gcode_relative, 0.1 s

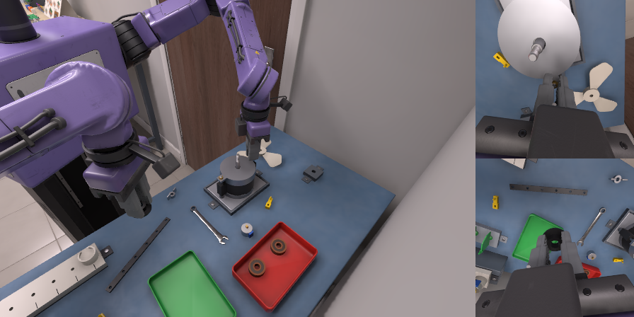R 383 -121 188, -1 1 -100, -22 98 1, 20. L 484 185 101, 0 0 -100, -64 77 0, 9. Base. Camera 646 -289 544, -29 67 -68, 91 41 1

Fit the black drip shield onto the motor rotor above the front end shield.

T1 G91 G1 X0.0 Y0.0 Z0.0 A0.0 B0.0 C0.0 S0.0
T2 G91 G1 X0.0 Y0.0 Z0.0 A0.0 B0.0 C-12.6 S0.0
